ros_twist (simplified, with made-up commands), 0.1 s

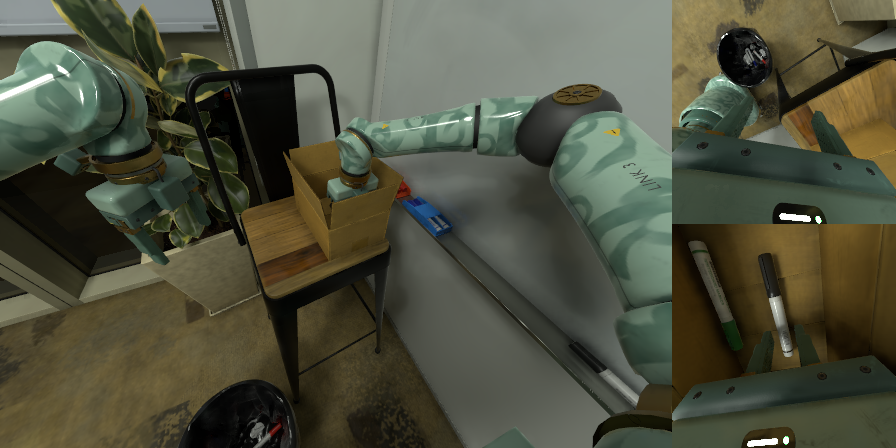R 635 -218 812, 11 2 -99, 13 -99 0, 30. L 560 120 932, 0 0 -100, 78 -63 0, 82. Base. Head -20 43. Camera 226 -29 1203, 68 -26 -68, -35 -94 0

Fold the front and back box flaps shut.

right_twist: {linear: {x: 0.054, y: 0.011, z: 0.223}, angular: {x: -0.01, y: 0.17, z: -0.26}}
right_gripper: {position: 0.030}
left_twist: {linear: {x: 0.000, y: 0.000, z: 0.000}, angular: {x: 0.00, y: 0.00, z: 0.00}}
left_gripper: {position: 0.082}
cmd_vel: {linear: {x: 0.000, y: 0.000}, angular: {z: 0.00}}
head: {pan: 0.00, tilt: 0.00}
